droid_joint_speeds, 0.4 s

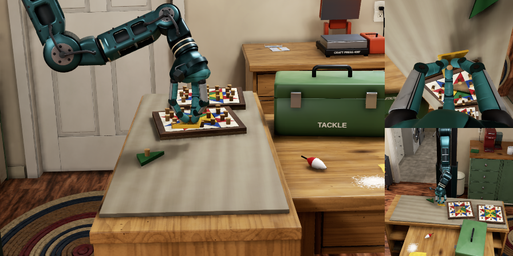R joints -9 11 100 -32 -86 -131, 482 5 983, 0 -1 -100, -71 71 0, 8, tips 0 -10 152, 12 7 152, -11 6 152. Torso joints 845. Base. Camera 524 -1511 1407, -3 96 -29, 100 2 -3

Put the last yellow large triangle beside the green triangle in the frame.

[-0.48, -0.09, 0.11, 0.41, 0.33, -0.73, 1.00, 0.000, 0.000, 0.000, 0.000, 0.000, 0.000, 0.000, 0.000, 0.000, 0.000, 0.000, 0.000, 0.000]
